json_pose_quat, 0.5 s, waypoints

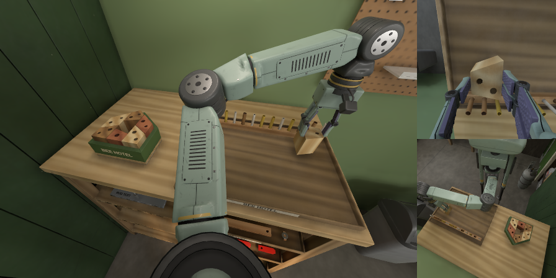R 620 -318 125, -1 -1 -100, 18 98 -1, 55. Base. Head 2 45. Camera 238 2 451, 71 2 -70, 3 -100 0
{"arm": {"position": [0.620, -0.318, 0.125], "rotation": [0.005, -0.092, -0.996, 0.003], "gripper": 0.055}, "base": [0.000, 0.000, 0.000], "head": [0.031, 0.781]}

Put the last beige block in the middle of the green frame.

{"arm": {"position": [0.626, -0.224, 0.195], "rotation": [0.004, 0.144, -0.990, 0.004], "gripper": 0.045}}
